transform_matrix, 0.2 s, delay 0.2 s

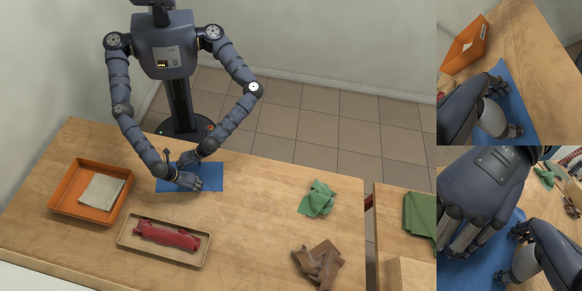R 644 45 19, 0 1 -100, 9 100 1, 70, tips 15 4 125, 21 89 126, 4 90 125, -13 90 122, -28 92 108. L 533 54 19, 0 -1 -100, 8 100 -1, 70, tips 15 -4 124, 21 -89 126, 4 -89 125, -12 -90 122, -27 -92 108. Base. Camera 1196 131 1219, -53 5 -85, 11 99 -1
right matrix: -0.996 0.086 -0.001 0.644 0.086 0.996 0.005 0.045 0.002 0.005 -1.000 0.019; gripper: 0.070; thumb: 0.015 0.004 0.125; index: 0.021 0.089 0.126; middle: 0.004 0.090 0.125; ring: -0.013 0.090 0.122; little: -0.028 0.092 0.108
left matrix: -0.996 0.084 -0.003 0.533 0.084 0.996 -0.006 0.054 0.003 -0.006 -1.000 0.019; gripper: 0.070; thumb: 0.015 -0.004 0.124; index: 0.021 -0.089 0.126; middle: 0.004 -0.089 0.125; ring: -0.012 -0.090 0.122; little: -0.027 -0.092 0.108
base: 0.000 0.000 0.000

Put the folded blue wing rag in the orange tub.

right matrix: -0.996 0.086 -0.001 0.645 0.086 0.996 0.005 0.044 0.002 0.005 -1.000 0.016
left matrix: -0.996 0.084 -0.004 0.532 0.084 0.996 -0.006 0.055 0.003 -0.006 -1.000 0.017; little: -0.028 -0.092 0.109
